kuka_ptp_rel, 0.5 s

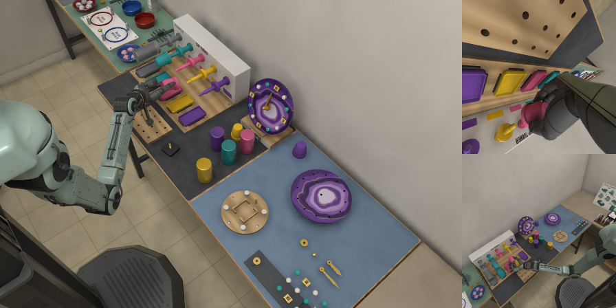R joints -44 11 100 -15 -47 -106, 631 396 117, 100 1 -3, -3 78 -63, 38, tips 19 27 148, 32 84 150, 8 84 150, -13 52 67. Torso joints 604. Base. Camera 131 -614 1210, 36 44 -82, 78 -63 1

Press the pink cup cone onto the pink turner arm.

PTP_REL {A1 -1.66, A2 3.16, A3 -10.36, A4 -3.53, A5 13.12, A6 -8.24}
GRIP(22.4)
SET_index({index_x 0.3, index_y 1.2, index_z 0.1})
